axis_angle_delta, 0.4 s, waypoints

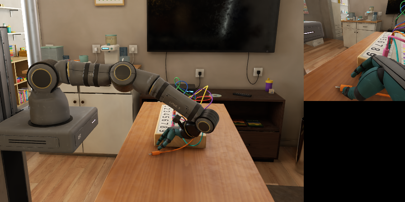R 442 49 40, -69 -14 -71, -20 98 0, 16, tips 13 19 104, 13 59 105, 6 37 62. Base. Camera 513 -904 465, -10 96 -26, 99 10 0

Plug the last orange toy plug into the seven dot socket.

position: 0.2 0.4 0.1; rotation: 0.00 -0.15 0.99 6.2; gripper: 1.6; thumb: 0.0 0.0 0.0; index: 0.0 0.0 0.0; middle: 0.0 0.0 0.0
base: 0.0 0.0 0.0
